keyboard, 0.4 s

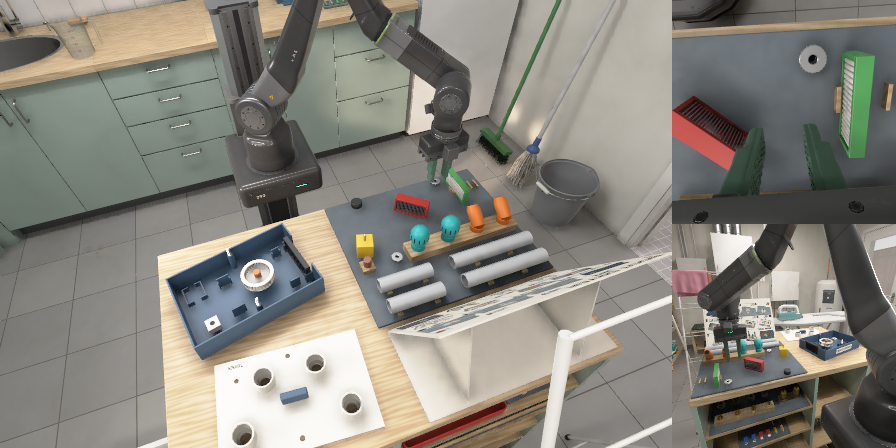R 228 701 788, 0 100 -1, 93 1 35, 30. Base. Camera 800, -4 74 67, 100 5 0

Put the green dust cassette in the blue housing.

> d55 f19 w29 e2
